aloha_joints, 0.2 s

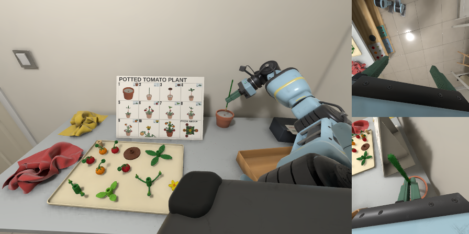R joints 147 113 -90 62 -69 89 -65, 276 -783 154, 67 21 -71, 29 -96 -1, 5. L joints 19 138 38 90 139 -104 28, 413 339 411, 0 0 -100, 0 100 0, 110. Torso joints 360. Base. Head -60 32. Camera 175 -78 463, 42 -74 -53, -87 -50 0
[0.337, 2.409, 0.661, 1.577, 2.425, -1.818, 0.496, 1.00, 2.561, 1.969, -1.576, 1.084, -1.201, 1.548, -1.134, 0.05, 0.360, 0.000, 0.000, 0.000, -1.048, 0.557]

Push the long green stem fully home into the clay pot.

[0.334, 2.407, 0.660, 1.582, 2.423, -1.813, 0.497, 1.00, 2.562, 1.970, -1.595, 1.083, -1.197, 1.531, -1.139, 0.00, 0.362, 0.000, 0.000, 0.000, -1.048, 0.557]
